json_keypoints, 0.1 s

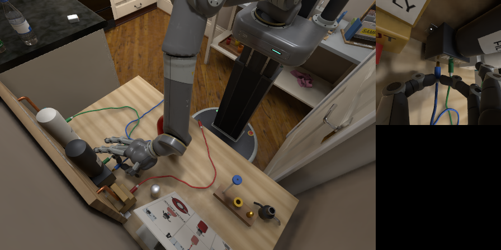R 731 -134 64, 50 -54 -67, -3 -79 62, 7, tips 0 -18 159, 30 95 176, 0 12 161, -30 95 176. Camera 816 195 792, -46 -29 -84, -63 77 8
{"arm": {"points": [671.1, -69.1, 144.8, 731.2, -124.0, 55.6, 730.6, -144.9, 72.0], "thumb": [0.0, -17.9, 158.9], "index": [30.3, 94.8, 176.1], "middle": [0.0, 12.0, 160.8], "ring": [-30.3, 95.2, 176.0]}}

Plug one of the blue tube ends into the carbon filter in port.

{"arm": {"points": [674.8, -69.3, 144.7, 734.8, -126.8, 57.5, 734.3, -142.5, 69.8], "thumb": [0.0, 3.1, 144.8], "index": [30.3, 95.4, 176.0], "middle": [0.0, -21.0, 134.7], "ring": [-30.3, 95.7, 175.9]}}
